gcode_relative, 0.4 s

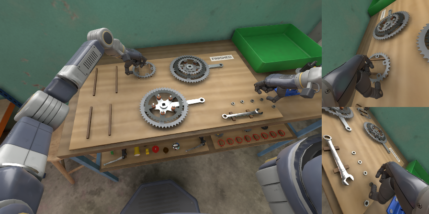R 429 -509 30, 0 0 -100, 86 51 0, 13, tips 18 27 107, 17 67 108, 6 43 74, -10 40 66, -21 39 60. L 671 23 31, 0 0 -100, -57 82 0, 29, tips 16 -16 107, 16 -77 107, 6 -44 74, -9 -40 66, -21 -39 59. Base. Camera 104 -13 536, 55 -8 -83, -15 -99 0

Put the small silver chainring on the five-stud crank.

T1 G91 G1 X0.0 Y0.0 Z0.0 A0.0 B0.0 C0.0 S12.9
T2 G91 G1 X-0.5 Y0.4 Z-8.9 A0.0 B-0.4 C-0.5 S24.4
T2 M100 (thumb) 0.8 -4.7 -0.9
T2 M100 (index) 1.3 5.0 -1.0
